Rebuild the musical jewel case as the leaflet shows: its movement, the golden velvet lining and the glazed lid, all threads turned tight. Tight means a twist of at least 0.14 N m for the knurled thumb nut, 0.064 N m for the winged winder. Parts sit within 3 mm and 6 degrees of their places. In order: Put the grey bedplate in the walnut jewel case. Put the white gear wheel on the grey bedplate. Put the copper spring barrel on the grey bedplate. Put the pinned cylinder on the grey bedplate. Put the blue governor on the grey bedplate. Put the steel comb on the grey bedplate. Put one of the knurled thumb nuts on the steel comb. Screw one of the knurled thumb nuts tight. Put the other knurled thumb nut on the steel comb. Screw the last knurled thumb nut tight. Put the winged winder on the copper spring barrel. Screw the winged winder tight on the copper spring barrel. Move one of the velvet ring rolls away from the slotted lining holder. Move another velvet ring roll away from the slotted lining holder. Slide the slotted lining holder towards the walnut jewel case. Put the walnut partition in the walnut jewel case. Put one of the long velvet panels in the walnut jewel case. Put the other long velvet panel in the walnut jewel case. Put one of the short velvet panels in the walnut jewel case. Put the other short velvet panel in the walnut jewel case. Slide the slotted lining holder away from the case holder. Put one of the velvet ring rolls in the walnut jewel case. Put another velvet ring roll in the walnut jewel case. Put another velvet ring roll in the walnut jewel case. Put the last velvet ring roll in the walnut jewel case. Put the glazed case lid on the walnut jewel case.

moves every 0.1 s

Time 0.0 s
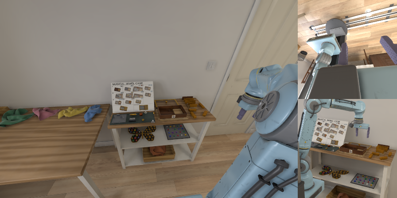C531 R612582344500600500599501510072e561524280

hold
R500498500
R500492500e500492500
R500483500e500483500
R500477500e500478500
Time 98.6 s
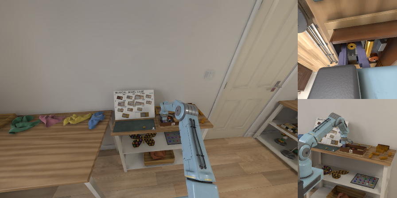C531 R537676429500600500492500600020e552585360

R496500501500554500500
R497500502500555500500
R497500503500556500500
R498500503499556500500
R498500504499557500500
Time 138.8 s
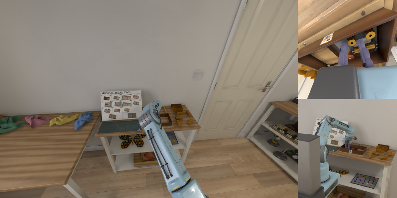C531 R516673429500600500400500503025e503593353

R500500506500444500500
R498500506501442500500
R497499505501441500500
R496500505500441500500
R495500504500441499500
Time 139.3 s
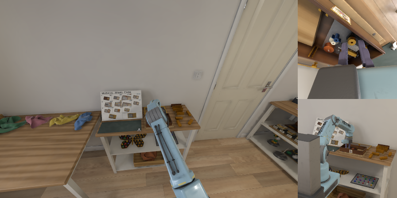C531 R515673432499600500451500413025e512590356

R495500502500441499500
R494499500500441500500
R494500500500442500500
R494500499500442500500
R494500497500441500500
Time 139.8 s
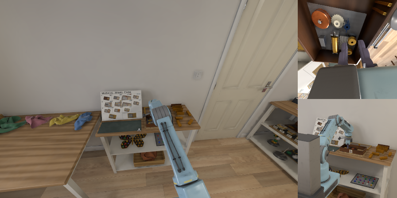C531 R512673432500600500555500417025e518589357

R496500496501442500500
R497500495501442500500
R498500494500442499500
R499500494500441499500
R500500494500442500500
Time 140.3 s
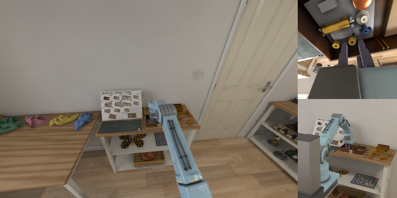C531 R511673429500600500600500500025e525585357

R501500494500441500500
R503500494501443500500
R504500495501444500500
R505500496500445500500
R505500498500444499500
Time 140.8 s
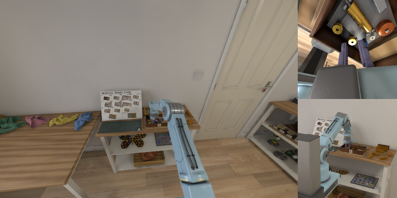C531 R512673426499600500548500588025e534582358

R505500499501445500500
R505500500500446500500
R506500501500447500500
R506500502500447500500
R505500502501447500500
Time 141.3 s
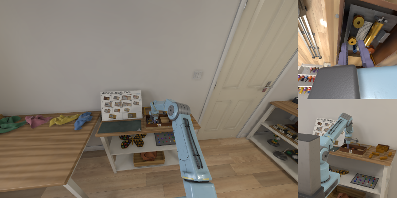C531 R515673426500600500451500587025e542584359

R504501504500448500500
R503501504500450500500e520514505
R502500504500455500500e522515505
R503501504501463500500e514511504
R500506503500478500500e504509503
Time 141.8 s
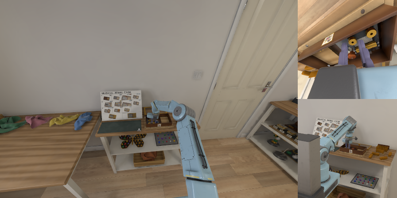C531 R517674429499600500401499515025e550589361

R499512501
R498510500500499500500
R498505500500500500475
hold
hold
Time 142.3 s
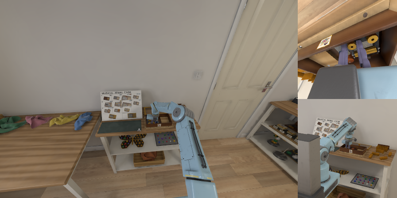C531 R516677429500600500401500512020e550592362

hold
R500500500
hold
hold
R500500500
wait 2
R500500499500514500500
R499500498500529500500
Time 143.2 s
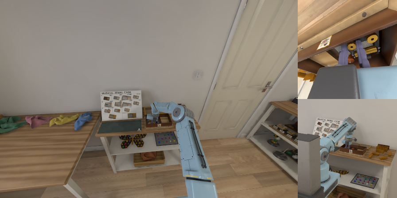C531 R516677429500600500402500520020e550592362

R498500497500540500500e484488496
R498500497500547500500e478485495
R497500497500550500500
R496500498500553500500
R496500498500554500500
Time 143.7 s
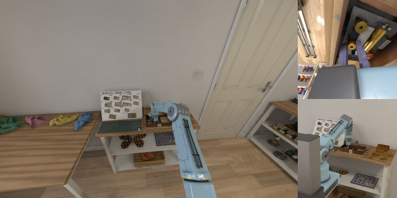C531 R515677427499600500452500588019e541587360

R496500499500553500500
R496500500500553500500
R496500501500555500500
R496500501499555500500
R496500502499555500500
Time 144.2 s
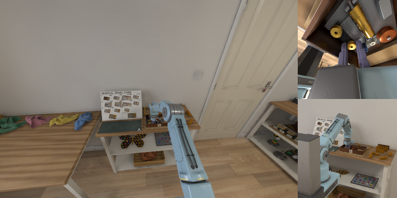C531 R512677427499600500549500587020e533585359

R497500503499556500500
R497500504499558500500
R498500504499558500500
R499500504500559501500
R500500504500558501500
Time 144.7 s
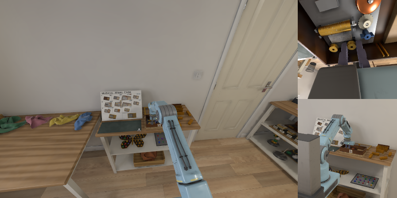C531 R511677429500600500600500499019e525587358

R501501504499559500500
R502501504499558501500
R503501503499558501500
R504501502500559501500
R504501501500558500500
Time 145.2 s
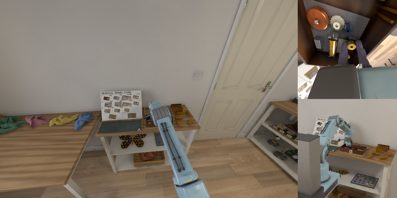C531 R512677431500600500554500416019e518590357

R504501500499559500500
R504501499499559501500
R504501498499558501500
R504501497499558500500
R503501496499559500500
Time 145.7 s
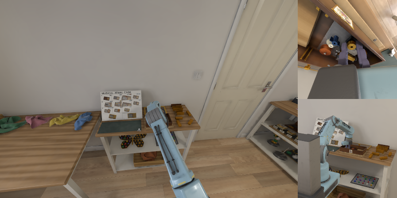C531 R515677431500600500440500420019e511593356

R502501496500558500500
R501501495500559501500
R500501495499559501500
R500501495499556501500
R499501496500549500500
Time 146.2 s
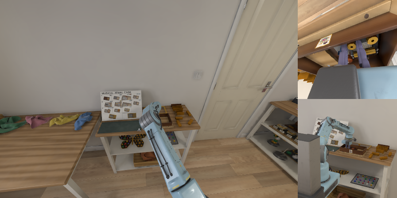C531 R516677429500600500401500515019e503596354

R499501497500537500500
R499501498500521500500e491508498
hold
hold
hold
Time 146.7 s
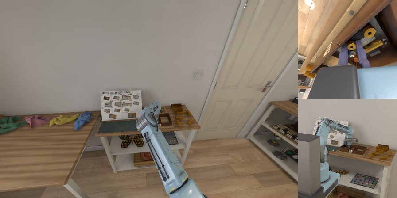C531 R516677428500600500413500549019e499598352

R500501500500499500510
R500501500500499500505
hold
hold
R500499500500498500500
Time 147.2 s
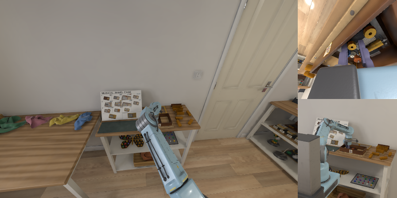C531 R516677428500600500412500548025e499598352

R501492500500492500500
R502487501500486500500
R502490501500484500500
R502497502500481500500
R501500504500466500500
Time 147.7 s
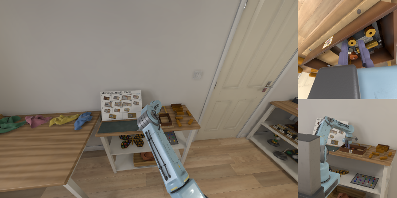C531 R517673428500600500403500525025e501595352

R500500505500450500500
R499500506500442500500
R498500506500441500500
R497500505501441500500
R496499504501441500500
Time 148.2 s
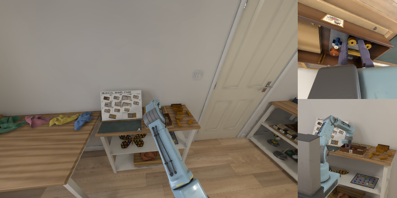C531 R516673431500600500421500439025e510591355

R495499503500441500500
R495500502500442499500
R494500501500442500500
R493500499500441500500
R495500498500442500500
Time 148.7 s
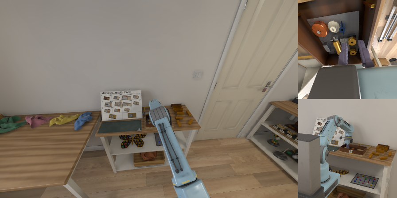C531 R513673432499600500529500404025e516589357

R495500497501441500500
R496500496501441500500
R496500495500441499500
R497500494500441499500
R499500494500442500500
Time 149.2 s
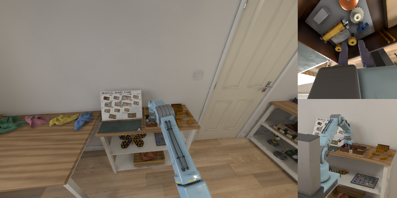C531 R511673430500600500596500472025e523586357

R501500494501442500500
R502500494501442500500
R503500494500441499500
R504500495500441499500
R505500497500443500500
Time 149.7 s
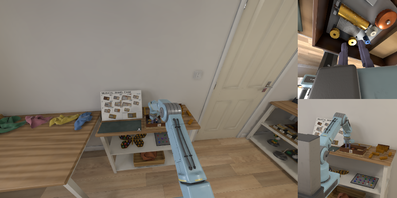C531 R512673426500600500560500580025e531582358

R506500498500444500500
R506500499500446500500
R505500500500447500500
R506500501501446500500
R506500502501446500500
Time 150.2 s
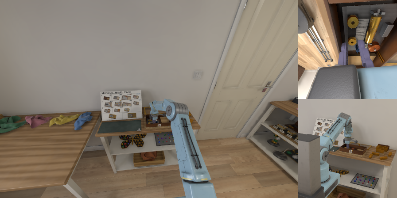C531 R515673426500600500463500593025e540583359

R505500503500448500500
R503501504500449500500
R503501504500451500500e516511505
R502500504500457500500e513510504
R502502504500467500500e508509504
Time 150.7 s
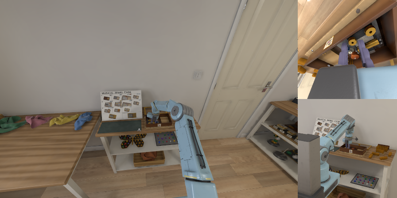C531 R516673428500600500406500534025e548587361

R500508502500483500500e503509503
R500512500500495500500
R498509500
R497502500500500500475
R498500500
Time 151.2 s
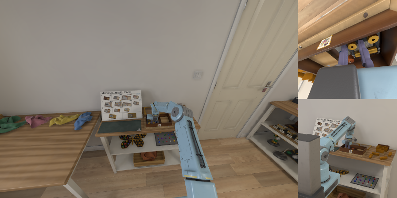C531 R516677429499600500401499512025e548591362

hold
hold
hold
hold
hold
hold
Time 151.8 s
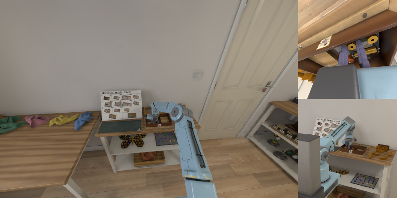C531 R516677429499600500401499512020e548591362

R500501499500513500500
R499501498500527500500
R498501497500539500500e483490497
R498501497500548500500e477487495
R497501497500552500500
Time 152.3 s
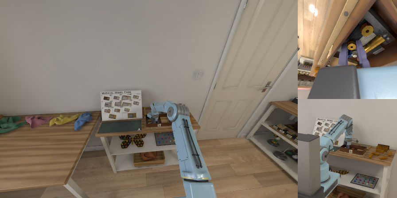C531 R515677427500600500428500570020e542587361

R497501498500552500500
R496501499500553500500
R496501499499555500500
R496501500499555500500
R496501501500556500500
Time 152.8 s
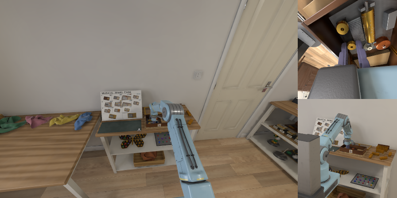C531 R513677427500600500520500598020e534585359

R496501502500555500500
R496501502499556500500
R497501503499555500500
R498501503499556500500
R499501504499555501500
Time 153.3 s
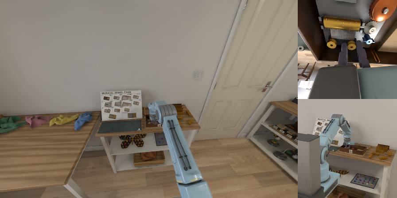C531 R511677428500600500591500542020e525586358

R499501504499555501500
R500501504499556500500
R501501504499556500500
R502501503500555500500
R503501503500555501500
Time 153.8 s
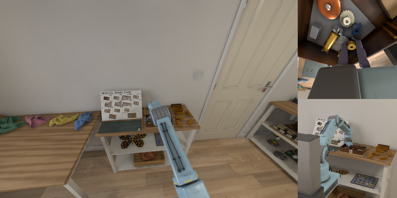C531 R512677430500600500582500443020e518589357

R503501502499555501500
R504501502499555501500
R504501501500554500500
R504501500500555500500
R504501499499556500500
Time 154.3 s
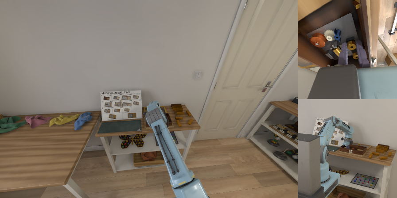C531 R514677432500600500483500401020e512593356

R504502498499555501500
R503501497500555501500
R503501497500555500500e484508496
R502501497499552500500
R501502496499547500500
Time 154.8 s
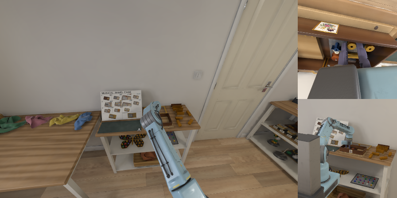C531 R516677430500600500408500460020e505596355

R499501496500536500500
R497501497500526500500
R495501497500521500500
R493501497500520501500
R492501498500522501500
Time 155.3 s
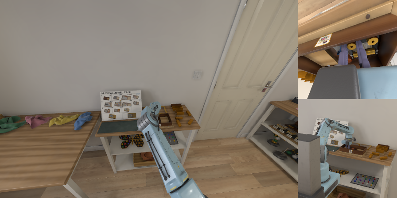C531 R516677429501600501400501506020e500598353

R491501498499523501500
R491501498499523501500
R491501499500522502500
R491501499500519502500
R490501500500515502500
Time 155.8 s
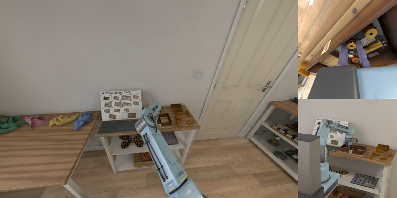C531 R516677429501600500410501544020e498601353

R490501500500509502500
hold
hold
R493501499
R495501498
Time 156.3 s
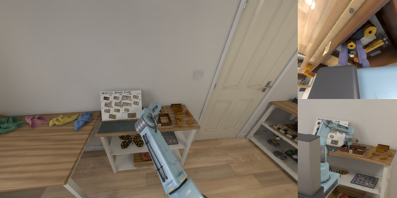C531 R516677429501600500413501549019e497601352

R497501498
R498501497500499501510
R498501497500499501506
R499501497
hold
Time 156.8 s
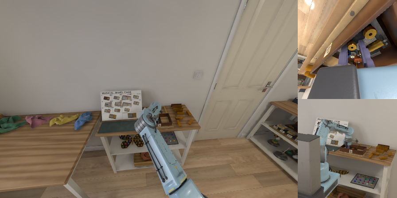C531 R516677428500600500413500549026e497601352

hold
hold
hold
hold
R500486500500500500513
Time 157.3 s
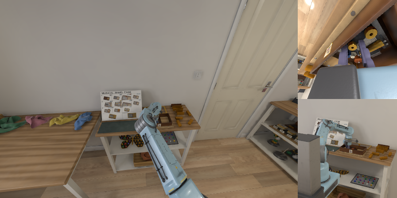C531 R516677427500600500412500548026e497600352

R500473500500499500500
R498467500501494500500
R496472499501488500500
R492481499503479499500
R488491498504472498500
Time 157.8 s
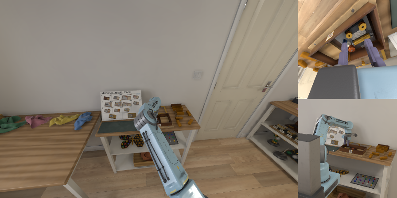C531 R514663427500600504404499527039e497590349

R485499498505467498500
R484501498505463497500
R484502498506462496500
R483502498506462495500
R483501498505463495500
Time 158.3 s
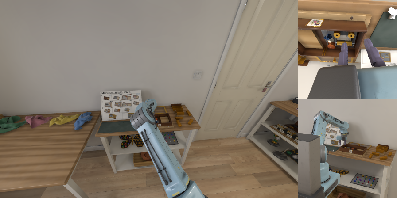C531 R505664426501599514409507459039e494583344

R483502498505463494500
R483502497505462493500
R482501497505462492500
R483501497505463491500
R482502497505463491500
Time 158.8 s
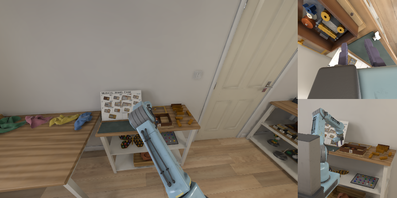C531 R496665425501597523453521414039e493577340

R482501496505464490500
R482501496505464489500
R481502496505464488500
R482502496505464488500
R482502495505464487500
